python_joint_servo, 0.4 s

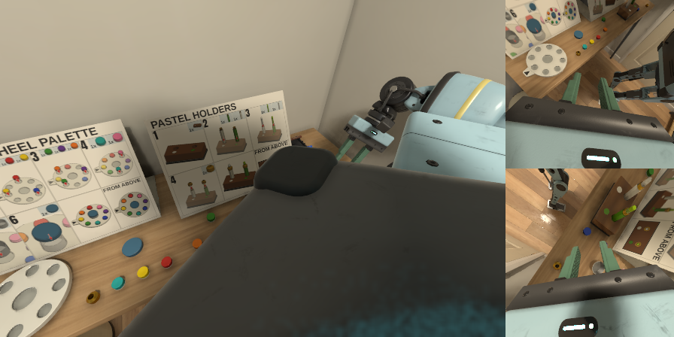R joints 105 133 -97 110 -59 80 38, 146 -565 143, 22 47 -85, 88 28 39, 37. L joints 72 80 -46 111 -50 71 121, 412 296 249, 7 -77 -63, -99 -10 2, 34. Torso joints 467. Base. Head -54 46. Camera 121 -66 547, 41 -57 -72, -81 -58 0
right.servo_j([1.828, 2.327, -1.698, 1.915, -1.027, 1.401, 0.671])
right.gripper.move(0.037)
left.servo_j([1.249, 1.396, -0.806, 1.942, -0.877, 1.238, 2.114])
left.gripper.move(0.034)
torso.move(0.467)
base.move(0.000, 0.000, 0.000)
head.move(-0.950, 0.800)

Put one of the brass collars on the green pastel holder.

right.servo_j([1.810, 2.368, -1.705, 1.955, -1.236, 1.375, 0.477])
